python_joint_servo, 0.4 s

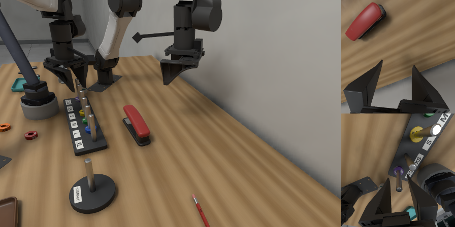R joints 93 30 79 71 88 -74, 79 93 66, -3 0 -100, -22 -97 0, 44. L joints 29 32 58 88 94 27, 386 114 142, 7 5 -100, 4 100 5, 75. Camera 528 -489 372, -18 85 -50, 97 25 6
right.servo_j([1.618, 0.519, 1.381, 1.236, 1.541, -1.298])
right.gripper.move(0.044)
left.servo_j([0.502, 0.562, 1.007, 1.535, 1.648, 0.463])
left.gripper.move(0.075)

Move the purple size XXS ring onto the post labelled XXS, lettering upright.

right.servo_j([1.617, 0.508, 1.119, 1.483, 1.540, -1.301])
right.gripper.move(0.075)
